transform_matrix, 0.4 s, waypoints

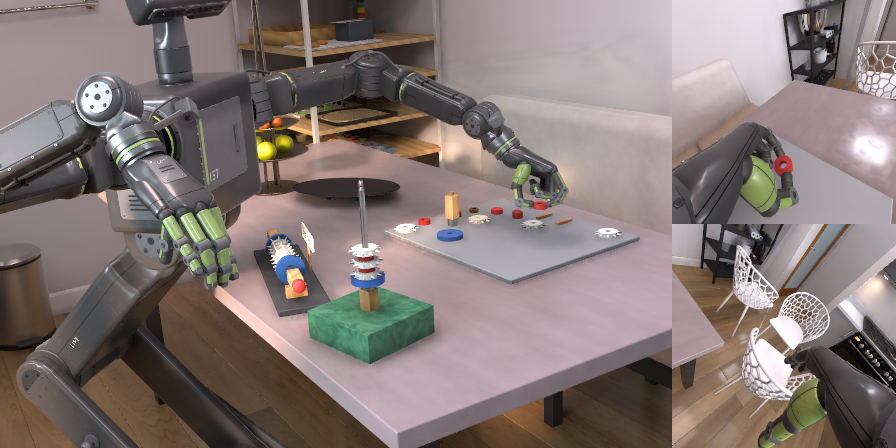R 299 -462 267, -1 0 -100, 94 -35 -1, 96, tips 15 -12 123, 21 106 124, 4 106 125, -13 107 122, -28 104 102. L 610 342 97, 11 -41 -91, -96 -28 1, 12, tips 18 -27 107, 18 -64 108, 6 -43 68, -10 -41 60, -21 -40 54. Base. Camera 816 -1284 604, -35 89 -30, 93 35 -8
right matrix: 0.347 0.938 -0.005 0.299 0.938 -0.347 0.003 -0.462 0.001 -0.006 -1.000 0.267; gripper: 0.096; thumb: 0.015 -0.012 0.123; index: 0.021 0.106 0.124; middle: 0.004 0.106 0.125; ring: -0.013 0.107 0.122; little: -0.028 0.104 0.102
left matrix: 0.253 -0.961 0.112 0.610 -0.870 -0.277 -0.407 0.342 0.422 0.006 -0.907 0.097; gripper: 0.012; thumb: 0.018 -0.027 0.107; index: 0.018 -0.064 0.108; middle: 0.006 -0.043 0.068; ring: -0.010 -0.041 0.060; little: -0.021 -0.040 0.054
base: 0.000 0.000 0.000

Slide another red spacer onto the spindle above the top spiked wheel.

right matrix: 0.347 0.938 -0.004 0.299 0.938 -0.347 0.003 -0.462 0.001 -0.005 -1.000 0.267
left matrix: -0.060 -0.998 -0.037 0.564 -0.902 0.070 -0.426 0.247 0.427 0.008 -0.904 0.148; gripper: 0.000; thumb: 0.018 -0.030 0.106; index: 0.018 -0.060 0.106; middle: 0.006 -0.044 0.066; ring: -0.010 -0.042 0.058
